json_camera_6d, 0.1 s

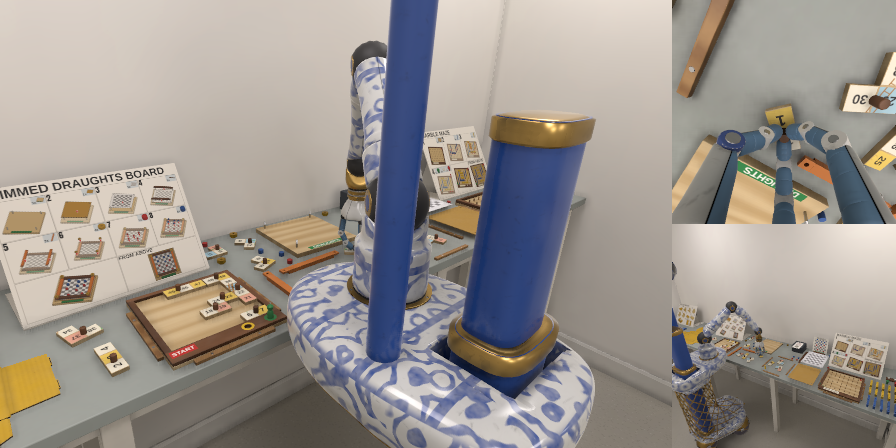R 57 65 1271, -3 93 36, -67 25 -70, 6, tips 0 -11 145, 10 6 145, -10 6 145. Base. Camera 542, 3 -93 -36
{"arm": {"position": [0.057, 0.065, 1.271], "rotation": [0.746, 0.262, -0.612, -0.665, 0.248, -0.704], "gripper": 0.006, "thumb": [0.000, -0.011, 0.145], "index": [0.010, 0.006, 0.145], "middle": [-0.010, 0.006, 0.145]}, "base": [0.000, 0.000, 0.000]}

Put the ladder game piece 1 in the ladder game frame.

{"arm": {"position": [0.057, 0.060, 1.269], "rotation": [0.746, 0.262, -0.612, -0.665, 0.248, -0.704], "gripper": 0.000, "thumb": [0.000, 0.004, 0.137], "index": [-0.009, -0.005, 0.132], "middle": [0.009, -0.005, 0.132]}, "base": [0.000, 0.000, 0.000]}
